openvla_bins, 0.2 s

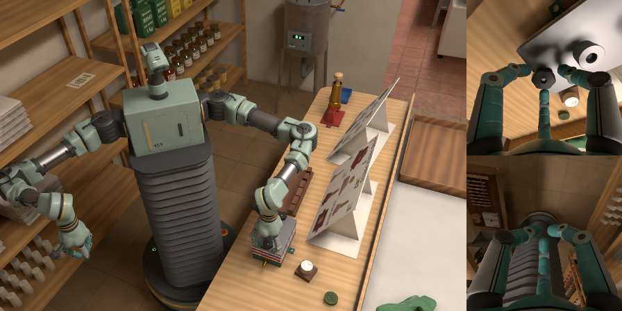R -493 325 1320, 5 74 67, -66 -48 58, 14, tips 0 -15 147, 13 8 147, -13 8 146. L 124 309 1407, 5 74 67, 47 -61 64, 47, tips 0 32 147, 27 -16 147, -27 -16 147. Base. Camera 1278, -5 -74 -67

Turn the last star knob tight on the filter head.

128 128 128 128 128 128 25 128 128 128 128 128 128 128 128 128 128 128 128 129 136 135 46 128 118 128 119 133 128 137 133 128 128 128 128
